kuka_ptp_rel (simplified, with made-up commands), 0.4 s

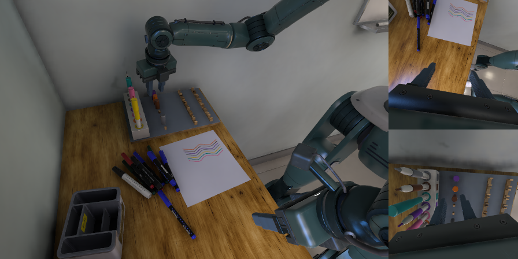R joints 13 38 1 84 22 -95 73, 433 -510 88, 5 -26 -96, -98 -19 0, 32. L joints 60 34 -89 108 71 -54 -19, 373 -1 131, 0 -50 -87, -100 2 0, 80. Torso joints 466. Base. Camera 603 86 501, -34 -63 -70, -89 45 4

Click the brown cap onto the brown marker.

R: PTP_REL {A1 -0.38, A2 -0.67, A3 -0.34, A4 -1.55, A5 -0.59, A6 1.96, A7 -0.09}
